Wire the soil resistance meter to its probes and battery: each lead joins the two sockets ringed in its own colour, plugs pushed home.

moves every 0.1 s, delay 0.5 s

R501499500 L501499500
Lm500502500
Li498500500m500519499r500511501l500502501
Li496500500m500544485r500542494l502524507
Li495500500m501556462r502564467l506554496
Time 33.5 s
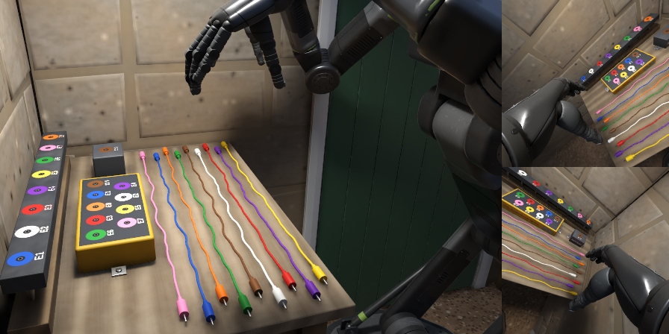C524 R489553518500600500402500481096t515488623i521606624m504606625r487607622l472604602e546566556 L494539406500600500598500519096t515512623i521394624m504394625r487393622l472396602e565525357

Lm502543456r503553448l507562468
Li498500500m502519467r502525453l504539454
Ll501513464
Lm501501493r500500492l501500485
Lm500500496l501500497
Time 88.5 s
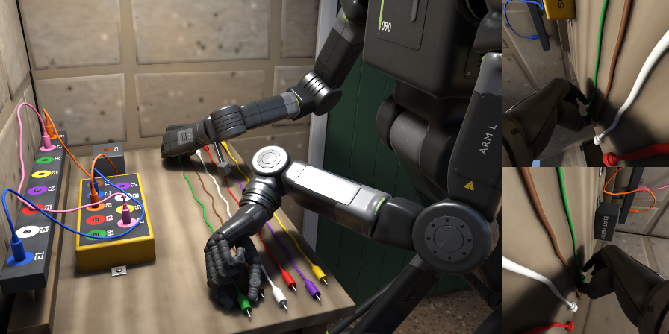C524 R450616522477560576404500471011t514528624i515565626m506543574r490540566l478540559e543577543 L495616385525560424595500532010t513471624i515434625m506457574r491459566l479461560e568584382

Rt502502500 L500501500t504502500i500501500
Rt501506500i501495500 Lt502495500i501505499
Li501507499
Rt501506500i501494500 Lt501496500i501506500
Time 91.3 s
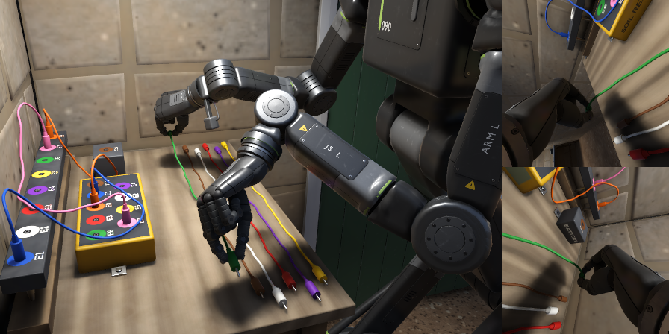C524 R447595516483582555402489487001t516535624i516559627m506544563r490541556l478542551e540577541 L491596389517584448593505538001t515465624i516442626m507455563r490458557l478459552e567584382

R476477464473512504500 L474469512525495515500m500501502e480490485
R477479458473512504500t501510497e479491473 L467473529525494513500e471486485
R475482453472512504500t500509498e477487484 L459480542526494512500e467484488
R472486451472511504500t501510497e475483494 L455489543526494511500t501491497i501509497e470483487
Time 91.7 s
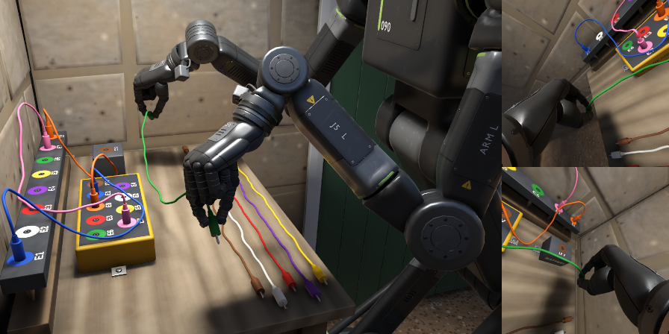C524 R437581507485596524402483507002t516534625i516558626m506545563r490543556l478541551e528576531 L484583391500598479590509543002t515465625i516441626m507455563r490457556l478458551e564584384

R464492451473510504500t501511497i502489497m500500499r500501499e475481492 L448502535525495509500t501490497i502511497m500499499e476484486
R456496451475510504500t501513496i502488496e472477491 L441514523522495509500t501488496i502512496r500500499e480485486
R448501453477509504500t501514496i502486495l500501499e468471488 L437527509518496508500t501487495i502513495m500499498l501500499e485490494
R445506457480508503500t501515495i502484494m500500499r500501499e467467488 L441537500514497507500t502485495i503515494e489492497
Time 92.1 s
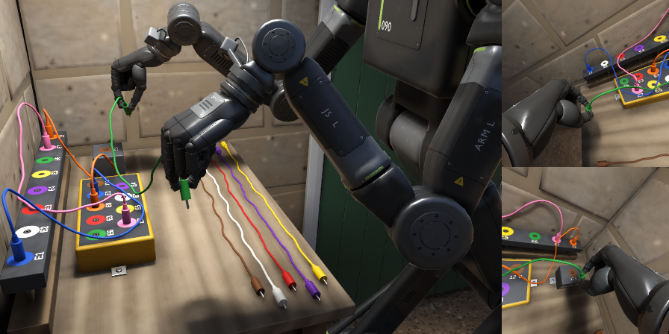C524 R427572491482598492405485528002t516534624i516558626m506545565r490542558l479541552e520574517 L473572398482598510585510552002t515465625i516441626m507456565r490457557l478458552e557580381

R453514468485506502500t502516495i503483494e473470491 L455541496510498505500t502484495i503516494r500499499e494495496
R466520481490505502500i503484494e483480492 L472541494506499504500e500499496
R482524492494503502500t501516495m500500499 L487535495503499503500e504503500
R493521498 L496527498t502485495
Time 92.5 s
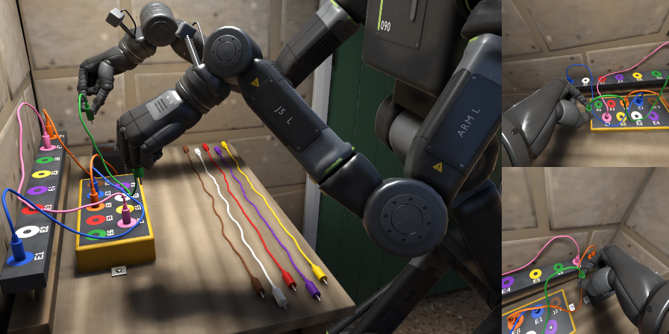C524 R412570472474589463411493545001t516535624i516559626m506545564r490543557l479541552e510567514 L452573411469588537580502560002t515465625i516441626m507455564r490457557l478458552e547574376

R500514501 L500515500
R501507501t501511496i501488496 Lt502489496i501511496
Rt501508498i501492498 Lt501493498i500507498
Rm500500501r499499500 Lt502492498m500500501r500501501l500500501
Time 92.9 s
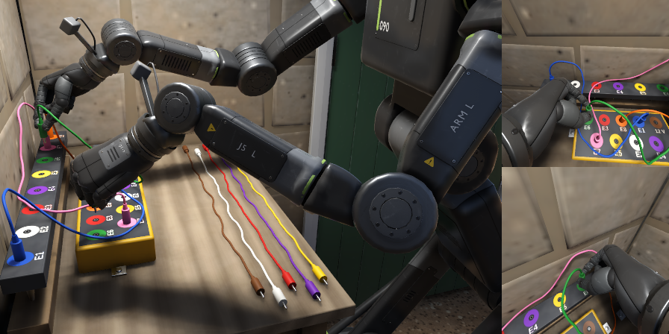C524 R395575460469581450415500552001t516535624i516558626m506545563r490543556l478542551e499556510 L435587410464580547579499562002t515465624i517442626m507455563r490457556l478458551e543572375

Rt501509498m500500502r500499501l500499501
Ri501491497 Lm500501502
hold
R502498501 L502498500
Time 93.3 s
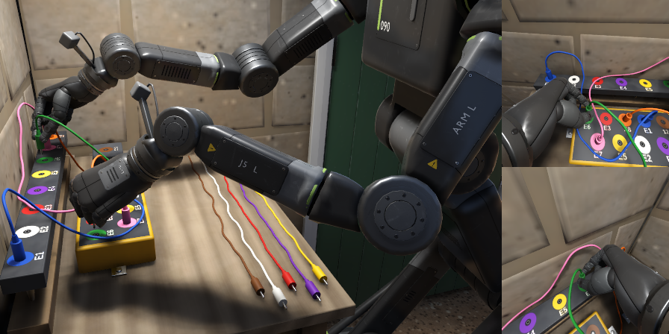C524 R394580460468580448415500553002t515534625i516558626m506545563r490543556l478542551e500557509 L435593410463580547578500562002t515465624i516441626m507455563r490457556l478458551e545573376

hold
R502499501
hold
hold
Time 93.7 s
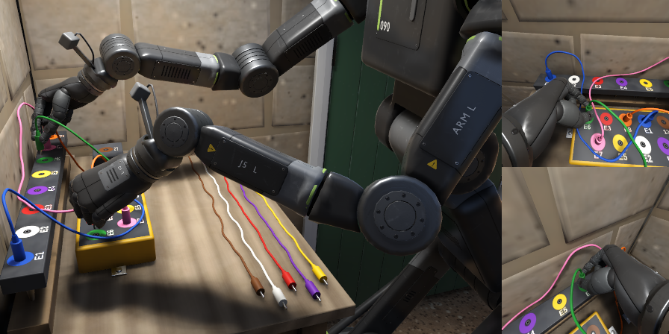C524 R394580460468580448415500553002t515535625i516559626m506545564r490542557l478541552e500557509 L435593410463580547578500562002t516465625i516441626m507455564r490458557l478458552e545573376

R501498500
R502499500 L501500500
R502501501 L502501500500500501500
R502503501 L502503500
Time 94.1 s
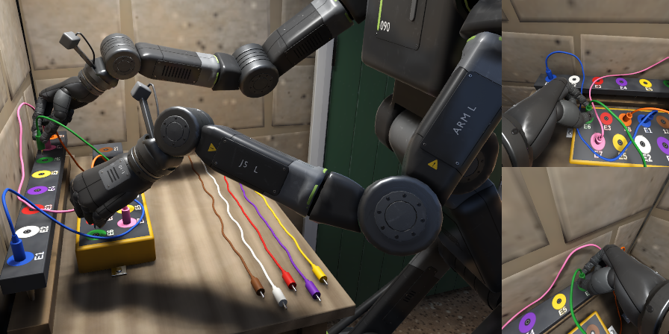C524 R395580460468580449415500553002t515535625i516559626m506545565r490542557l478541552e500557509 L435593410463580547578500562002t516465625i516441626m507456565r490458557l478458552e545573376

R502504501 L502504500500500502500
R502504501 L501503500
R502504501 L501503500
R501503500 L501503500
R501503500 L501504500
R501504500 L501504500
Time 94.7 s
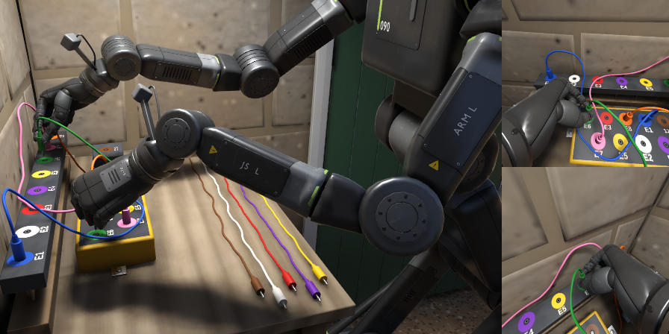C524 R395581460468580449415500553002t515535625i516559626m506545565r490542557l478541552e500557510 L435594410462580547578500562002t516465625i516441626m507456565r490458557l478458552e546574376

R502504500 L501504500t500492498r500500501l501501501
R502503500 L501503501
hold
R501502500t500511496i502490497 Li501510497
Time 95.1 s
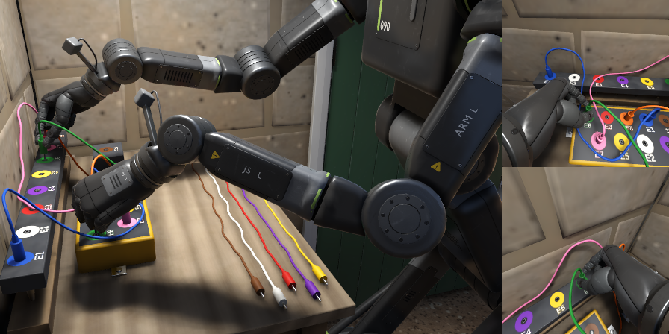C524 R395583461468580449415500553002t515535625i516559626m506545565r490542557l478541552e501558510 L435595410461579547578501562002t516465625i516441626m507456565r490458557l478458552e547574376

Rt500512496i502489497m500500499 Lt501490497i502511497m500500499r500500499l500499499
Rt500514496i502487496r499501499l501501499 Lt501489496i502512496m500499499
Rt500514495i502485495 Lt501487495i502513495m500499498r500499498
R501501500500500499500t501519493i503480492 L501502499t501482493i503518493m500500499r499499499
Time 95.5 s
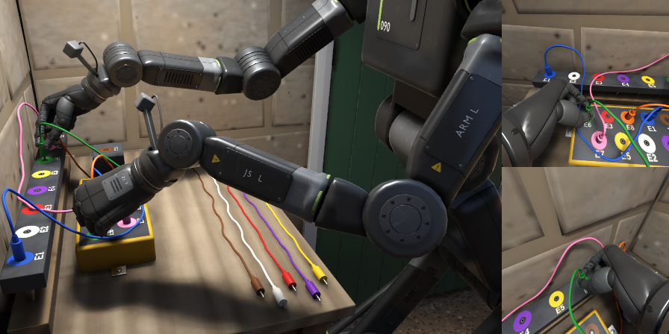C524 R395584461468579448415500553002t516534625i516559626m506545565r490542557l478541552e501558510 L435597410461579547578501562002t515465625i516441626m507456565r490458558l479459553e547574376

R500503500501500498500t503531486i506468485l500500501 L501503499501500500500t503470487i505529486m500500501
R500504499501500497500t505538480i508461478 L502505499502500499500t505462480i508537479m500500501
R501507499501500497500l500499500 L502507499502500499500m499500500
R501509500t505538479m500500499l500500499 L502508499i507537478m500500499
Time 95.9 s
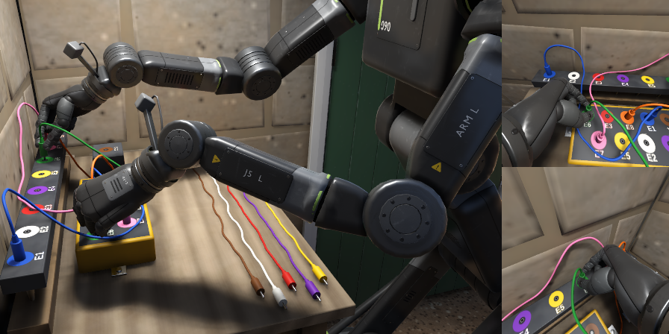C524 R395584461468579448415500553001t516535624i516559627m507545564r490542557l478541552e501558510 L435597410461579547578502562001t515465625i516441626m507456564r490458557l478459552e547574376

R502511500i508461477 L502510499r500500499l500500499
R502510500t504537480r500500499 L502510500i508538478
R502512500 L502511500
R502514500 L502513500
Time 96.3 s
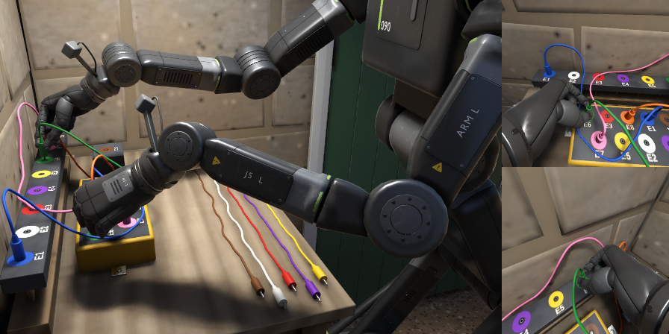C524 R395585461469580449415501553000t516536624i516558626m507545564r489543557l478542552e501557509 L435597410461578548578501562000t515464624i517442626m507455564r490457557l478458552e547575376

R502516500 L502515500
R502518501 L502517500
R501518501
hold
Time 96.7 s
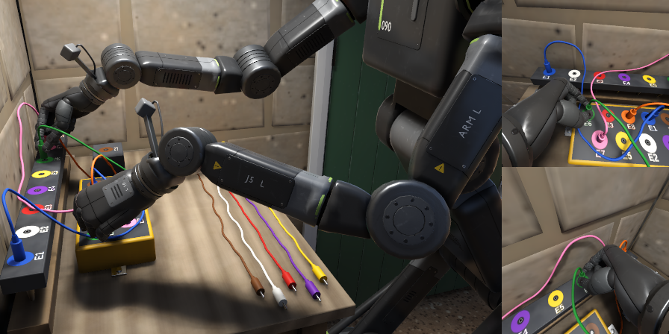C524 R395586461470580449415501553000t516537624i516558626m507545563r489543556l478542551e501557508 L435599410461578549578500562000t516463624i516442626m507455563r490457556l478458551e548575376

hold
hold
R501512500t503535482i507462478
R501506500t501518493i503480492 L502516501t504460477i509542473m500500499
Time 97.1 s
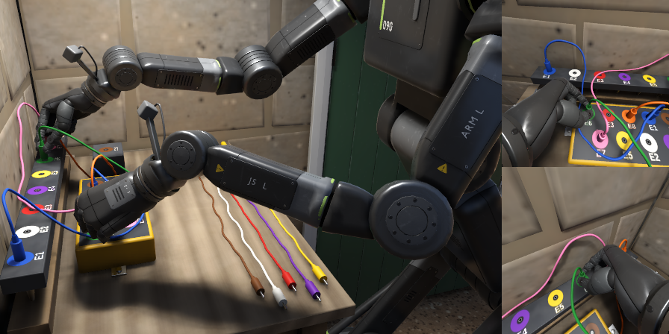C524 R395586461469580448415501553000t516537624i516558626m507545563r490543556l478542551e501558508 L436599410460577549578501562000t517463624i516441626m507455563r490457556l478458551e548575376

R501500500t500499500i500500501 L502517501t504459476i509543472
R501498500i500501500 L503518501
Rt500498500i499501499 L503518501
Rt500498500i500500499 L503516501
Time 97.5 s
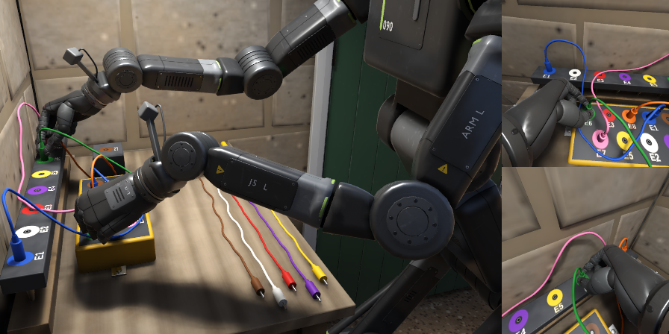C524 R395587461469580449415501553000t516537624i516558626m507545563r490543556l478542551e501558508 L436599410459577549578502562000t518463624i516441626m507455563r490457556l478458551e548575376

Rt500497500i500502498 L504517501
R499499499t499496500i499504498m500500502r500499502l500499501
Ri499503497m500499507r500498506l501498505
Ri499501499m500499505r500499504l501499504
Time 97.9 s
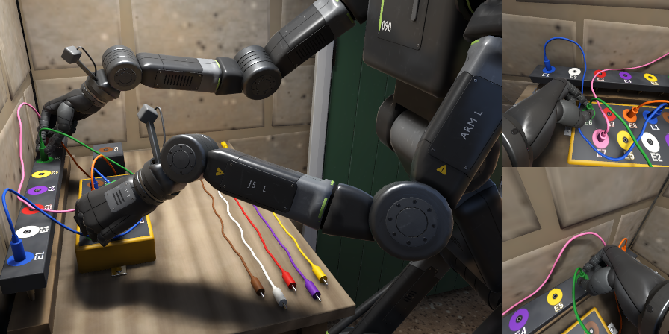C524 R396587461470581449415502553002t516535624i516561628m507545563r490543556l478542551e501558508 L436601410460577549578501562000t518462624i516441626m507455563r490457556l478458551e549575377

Ri500499500m500497505r501497504l501499506
Ri500498501m500500505r501498504
Rm500500505l501499504
Rr500500502l500500502
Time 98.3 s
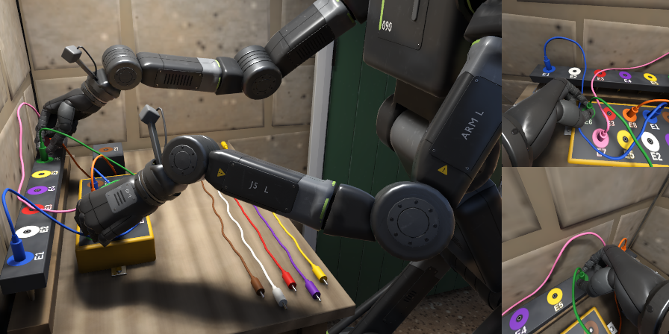C524 R396587461470581449415502553007t516532624i516564626m507545564r490542557l478541551e501558508 L436601410459577549578502562000t519462623i516440626m507455563r490457556l478458551e549576377

R498502500r499500502l500500501
R497502500m499500501r499501501
Rr500501501
Rr500501501
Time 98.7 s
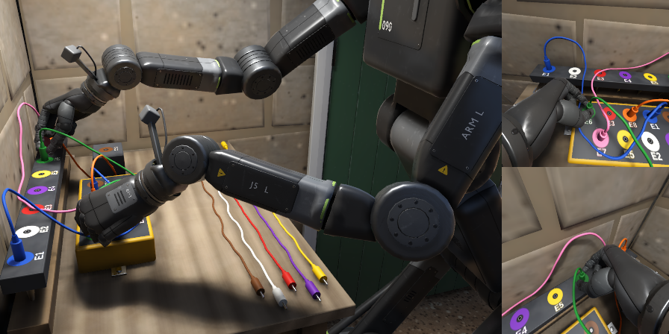C524 R396587461470581449415502553007t515531624i516564625m507543571r491539563l478540558e501558508 L436601410459577549578502562000t519461623i516440626m507455562r490457556l478458551e549576377

hold
hold
Rt500498500i500502500 L502507500t501471485i506533483
R499499499 L501499500t500491497i501511497
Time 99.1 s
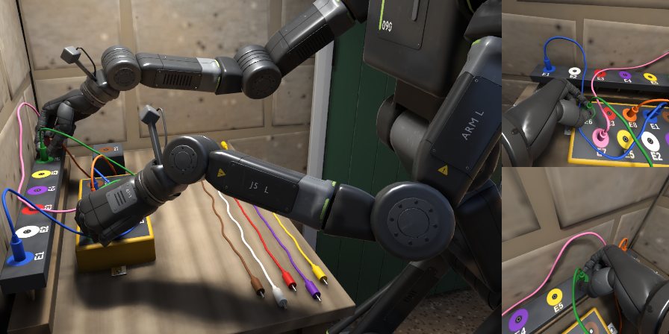C524 R395587461471581449415502553007t515531624i516563626m506543573r490540565l478539559e501557508 L436601410459577549578502562000t519461623i516440626m507455562r490457556l478458551e549576377

L501498501t500501500i500499500
Ri499501500 L501499501t500501500i500498500
Lt501501500i500498500
R503493502 L502497500t501501500i500498500
R506473509 L504484497t500506500i500495500m500500502r500501502l500501501e498496492
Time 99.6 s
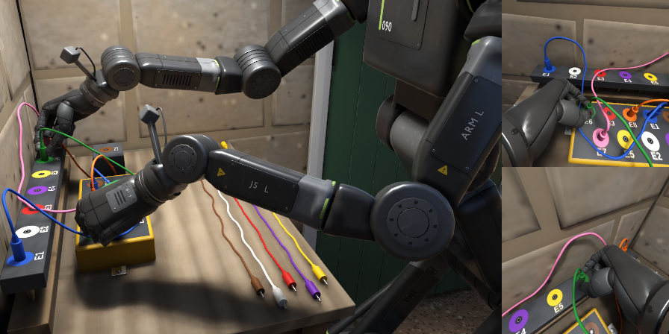C524 R395587461470581449415502553008t515530624i516564626m506543574r490540566l478539559e501557508 L436601410460578549578501562000t519462623i516440626m507455562r490457556l478458551e549576377

R511451519 L506469493t497507500i499495499m500501505r500501504l500501504
R521451536501498502500e507504540 L509460488i499497499m500501506l500501503
R529469551502497506500e520513554 L514462484i499500499m499500506r500501506l501501505
R525493558501495514500 L522470482498501499500t498501500i500502500m499499504l501500503
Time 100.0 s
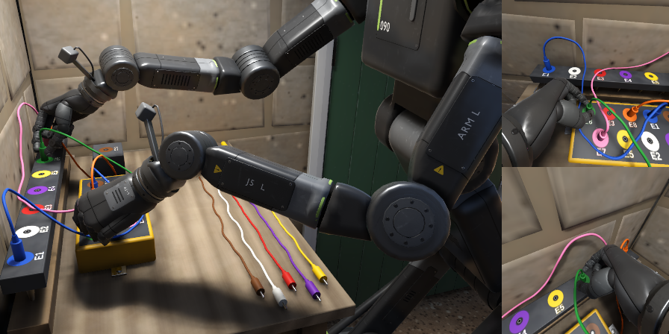C524 R395587460471581449415502553010t515529624i515565625m506543574r490540566l478539559e500557508 L436600410462578549578500562003t519464624i516437626m507455562r490457556l478458551e548575377

R513501554500493523500 L528477482496501498500m499499504r500500504l500500503
R503506546500494528500 L532484488492502496500m500500502r500500502l500500502
R499505537502496530500 L532488496488503495500m500500502r500500502
R499504529507500529500 L531491503485504495500m500500502
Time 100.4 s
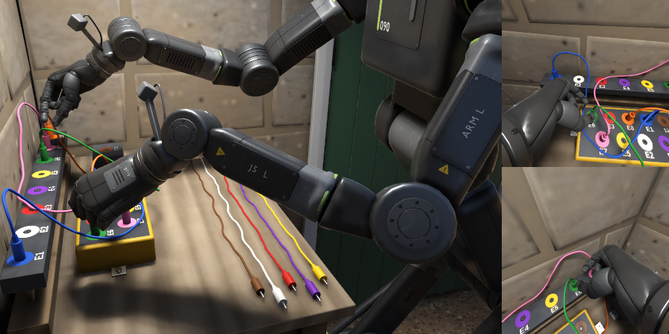C524 R399573469470581450415500552010t515529624i515565625m506543574r490540566l478539559e501557515 L438590407461578549578500562011t517471624i515433625m507456568r490458559l478460554e548574373

R502503525513502526500 L530493507484504495500l501500501
R507501519519505521500 L529494510484504496500r500501501
R511500514524508516500 L528494512484504496500m500501501e497497497
R515498508526510511500 L527495512484504497500l500501501e496497498
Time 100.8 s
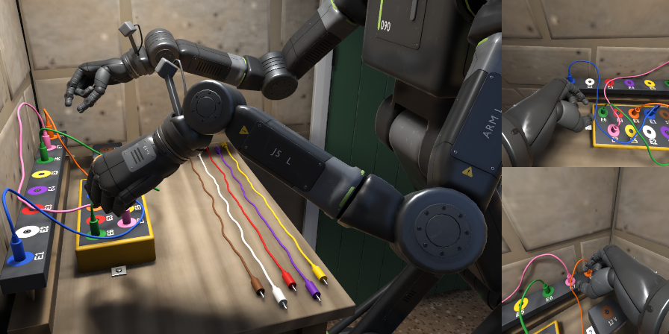C524 R403572488451570448415475546010t515529624i515565625m506543574r490540566l478539559e514565535 L448582401465583544579502561012t515472624i515434625m506456572r490459564l478460558e552573365

R517497505528510507500 L526496510483503497500e495498499
R518497504529511503500 L525497508483502498500e495499502
R518497503529511500500 L524498507483502498500
R519497501528511498500 L522499505484501497500l501500500
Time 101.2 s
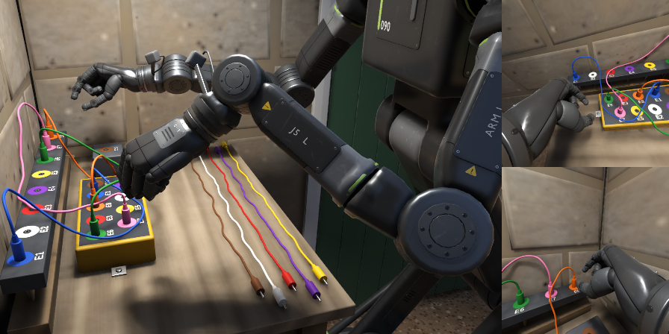C524 R403573498430560461429442540010t515529624i515565626m506543574r490540566l478539559e525573535 L460580403471592527582509556011t515472624i515435625m506456573r490460566l478460559e553572363

R520498500528511497500e505503497 L520500502484500497500
R521499499529511496500 L518501499483499496500
R521499499529511495500 L517502496483499496500
R521499499528511493500 L515502494484499494500
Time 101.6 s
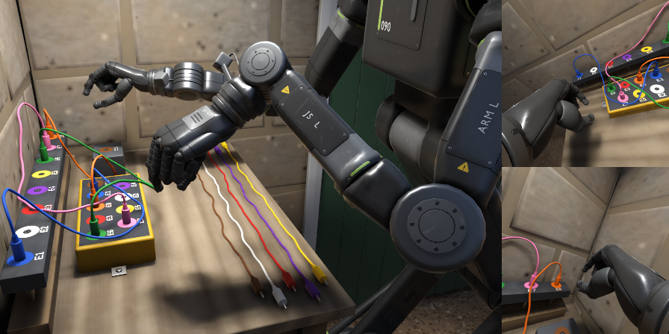C524 R409572502422562493438425524010t515529624i515565626m506543574r490540566l478539559e532579528 L469579406475597507585518550011t515472624i515435625m506457574r490460566l478461560e552571363

R522499499527511492500 L514502493485499493500
R522500499527511491500 L511501492485499492500e497503511
R523501499527510489500 L510501492486499491500e511519529
R523502501526510488500 L510502492487499489500e520528541
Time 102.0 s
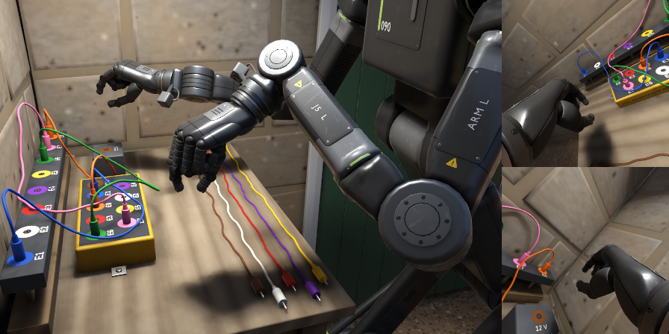C524 R416572503426561527437422504010t515529624i515565625m506543574r490540566l478539559e535580526 L477579406479597486585525545011t515472624i515435625m506457574r490460566l479461560e550571364

R524503503525510486500 L511504491488498488500e521526543
R526505505523510483500 L512506491488499487500e517519536
R528507508520510480500 L511510492488500487500e514513528
R528512514512507476500 L511515494489501487500e512509520
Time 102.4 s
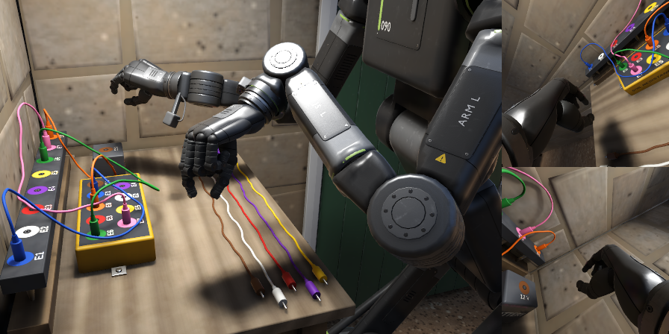C524 R425572504438553558429431487010t515529624i515565626m506543574r490540566l478539559e536581523 L482580403488594467587526541011t515472624i515435625m506457574r490460566l479461560e547570366

R527517521504505473500 L511520495489501487500e511506513
R522524527492501474500 L512525497489501487500e511505507
R517532532485498477500 L514529497488502487500e512504502
R515542536482494482500 L516533498488503489500e513504498
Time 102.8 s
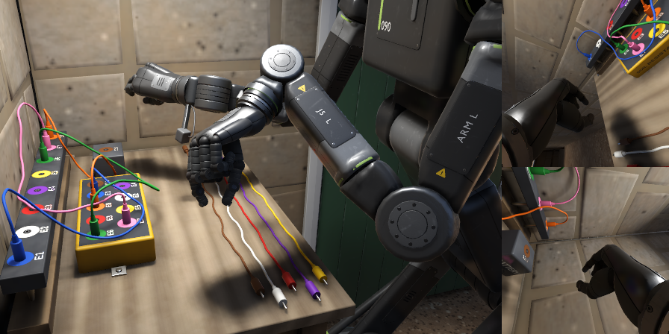C524 R435573506456541580415452478010t515529624i515565626m506543574r490540566l478539559e537582521 L486582399503588453590518539011t515472624i515435625m506457574r490460566l479461560e554579380

R515548537486492486500 L517535498487503490500
R517548533494491491500 L516533498488502492500
R518542527502492494500 L515528499490502494500
R515532518507494497500 L511520499493501496500
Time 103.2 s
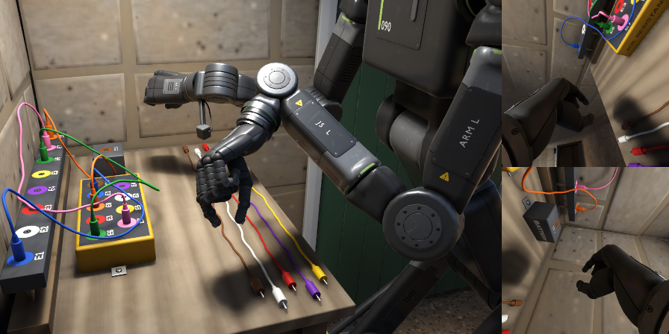C524 R445581514474551582403483481010t515529624i515565626m506543574r490540566l478539559e540583521 L491589397517579441593507536011t515472624i515435625m506457574r490460566l479461560e559582386

R511521511508496499500 L508515499495501497500e510503503
R506510504506498500500 L503507498e507502504
R503504501 L501503499
hold
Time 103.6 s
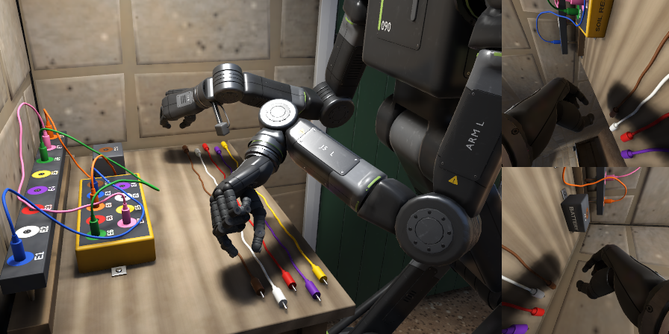C524 R450599527477566571404496473010t515529624i515565626m506543574r490540566l478539559e550583533 L497601396524565428595501533011t515472624i515435625m506457574r490460566l479461560e564584385

Ri501500500
hold
hold
Ri499500500
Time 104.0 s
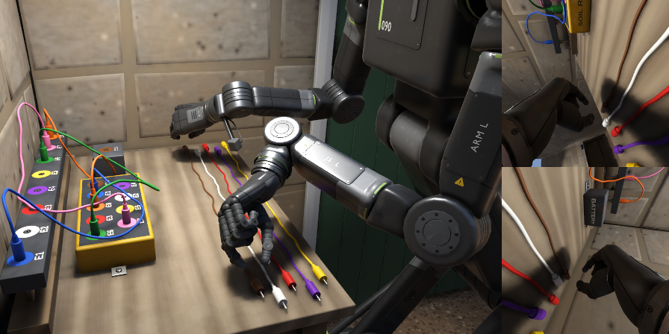C524 R454606532475560576405500468010t515529624i515565626m506543574r490540566l478539559e558582539 L500606395525560424595500531011t515472624i515435625m506457574r490460566l479461560e567585386

R500498498 L499500498
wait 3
R500506499 L500506500
R500512500 L500513500500499500500
R501517499 L501518500
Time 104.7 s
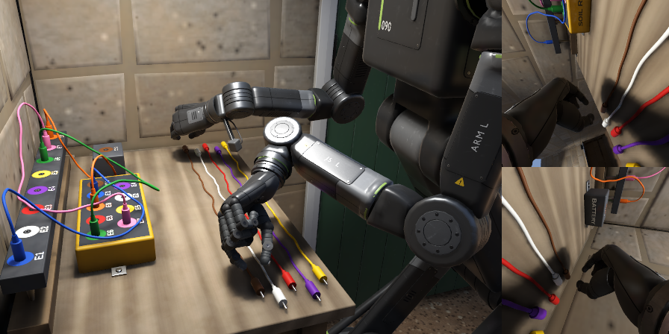C524 R454606532475560576405500468010t515529624i515565626m506543574r490540566l478539559e558582539 L500606395525560424595500531011t515472624i515435625m506457574r490460566l479461560e568585386

R500517500 L500517500500499500500
R500515499 L500515499500499500500
R499513499 L499513499
R499509498 L499510499
